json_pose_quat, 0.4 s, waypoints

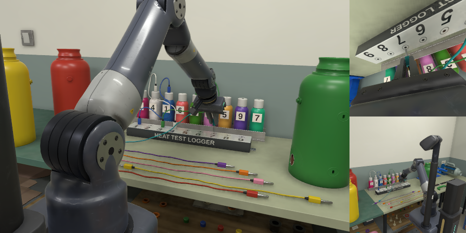R 717 -110 99, 58 -10 -81, 17 98 0, 12. Base. Camera -308 -289 375, 92 31 -25, 32 -95 2
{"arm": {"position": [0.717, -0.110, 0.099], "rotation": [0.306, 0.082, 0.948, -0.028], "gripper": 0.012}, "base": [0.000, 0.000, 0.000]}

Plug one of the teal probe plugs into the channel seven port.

{"arm": {"position": [0.717, -0.110, 0.085], "gripper": 0.000}}
